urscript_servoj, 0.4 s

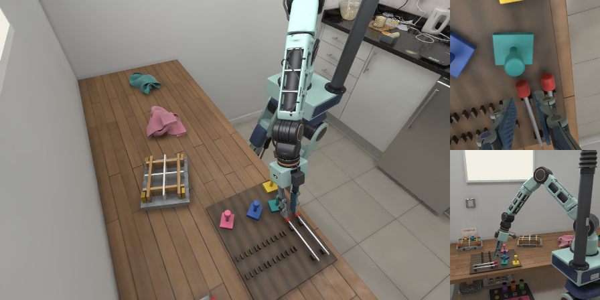R joints -28 41 11 103 16 24 -60, 443 384 82, 5 33 -94, -99 16 0, 27. Torso joints 404. Camera 855 566 765, -42 -55 -72, -80 60 2
servoj([-0.4803, 0.7230, 0.1955, 1.7972, 0.2873, 0.4116, -1.0497])
rq_move(205)
set_torso([0.404])

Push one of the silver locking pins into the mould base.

servoj([-0.4720, 0.7747, 0.2060, 1.7895, 0.2849, 0.3688, -1.0624])
